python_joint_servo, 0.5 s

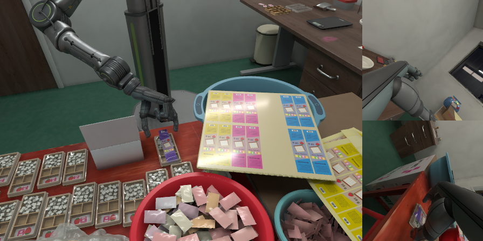R joints -21 54 96 72 -26 -72, 434 -636 36, 41 -40 -82, 69 73 0, 53, tips 18 6 148, 18 102 149, 7 52 89, -12 47 78, -25 46 71. L joints 7 42 104 81 -22 46, 673 370 341, 48 -87 -12, -88 -46 -11, 114, tips 18 13 147, 25 -124 148, 5 -124 149, -15 -125 145, -33 -123 122. Torso joints 775. Camera 865 -1139 601, -44 64 -63, 85 53 -6
right.servo_j([-0.371, 0.950, 1.682, 1.253, -0.451, -1.264])
right.gripper.move(0.053)
right.move_thumb(0.018, 0.006, 0.148)
right.move_index(0.018, 0.102, 0.149)
right.move_middle(0.007, 0.052, 0.089)
right.move_ring(-0.012, 0.047, 0.078)
right.move_little(-0.025, 0.046, 0.071)
left.servo_j([0.122, 0.741, 1.814, 1.406, -0.384, 0.811])
left.gripper.move(0.114)
left.move_thumb(0.018, 0.013, 0.147)
left.move_index(0.025, -0.124, 0.148)
left.move_middle(0.005, -0.124, 0.149)
left.move_ring(-0.015, -0.125, 0.145)
left.move_little(-0.033, -0.123, 0.122)
torso.move(0.775)

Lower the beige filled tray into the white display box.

right.servo_j([-0.333, 0.912, 1.606, 1.317, -0.463, -1.375])
right.gripper.move(0.050)
right.move_thumb(0.018, 0.009, 0.148)
right.move_ring(-0.012, 0.047, 0.079)
right.move_little(-0.026, 0.046, 0.071)
